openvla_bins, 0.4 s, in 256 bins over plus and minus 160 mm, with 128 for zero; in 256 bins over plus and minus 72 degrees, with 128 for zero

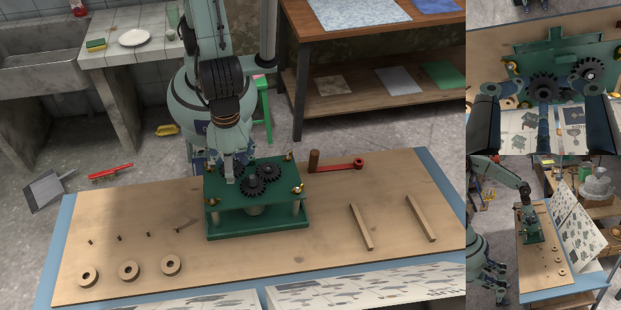R -3 28 817, 8 68 73, 85 34 -40, 51, tips 0 -33 146, 29 17 146, -29 17 146. Base. Camera 795, -8 -67 -74

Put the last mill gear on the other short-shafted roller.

128 129 130 128 128 128 65 128 128 128 128 128 127 128 127 128 128 128 128
